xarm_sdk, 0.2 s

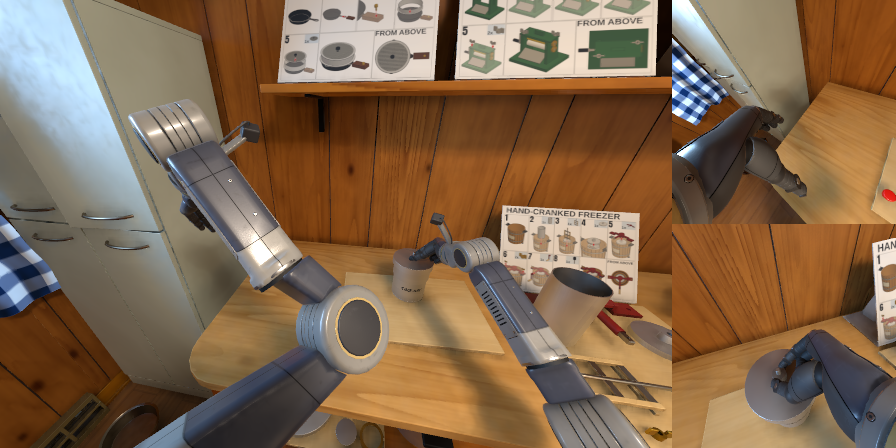R 733 -193 945, 41 58 -71, 81 -58 0, 10, tips 17 28 124, 15 60 126, 6 45 63, -10 43 56, -22 42 50. L 518 255 1138, 24 -23 -95, -59 -80 4, 96, tips 15 12 123, 21 -106 124, 4 -106 125, -13 -107 122, -28 -104 102. Base. Camera 126 7 1363, 88 8 -46, 9 -100 0
right.set_servo_cartesian([733.2, -192.6, 945.0, 179.9, -45.0, 54.5])
right.set_gripper_position(86)
right.move_thumb(16.7, 27.7, 124.0)
right.move_index(15.5, 60.0, 125.8)
right.move_middle(6.4, 44.8, 62.9)
right.move_ring(-9.9, 42.8, 55.8)
right.move_little(-21.7, 41.8, 50.4)
left.set_servo_cartesian([518.3, 254.9, 1137.7, 177.4, -18.9, -35.6])
left.set_gripper_position(850)
left.move_thumb(15.0, 12.0, 123.1)
left.move_index(21.1, -105.6, 124.2)
left.move_middle(4.0, -106.2, 125.3)
left.move_ring(-12.6, -106.9, 121.5)
left.move_little(-28.1, -104.4, 102.2)
base.move(0.0, 0.0, 0.0)

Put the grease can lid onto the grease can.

right.set_servo_cartesian([733.4, -193.4, 942.8, 180.0, -45.0, 54.5])
right.set_gripper_position(0)
right.move_thumb(18.9, 48.9, 117.1)
right.move_index(19.6, 39.7, 117.7)
right.move_middle(6.4, 44.9, 62.9)
right.move_ring(-10.0, 43.0, 55.8)
right.move_little(-21.3, 41.8, 50.3)
left.set_servo_cartesian([518.3, 255.0, 1137.6, 177.4, -18.9, -35.6])
base.move(-0.1, 0.0, 0.0)
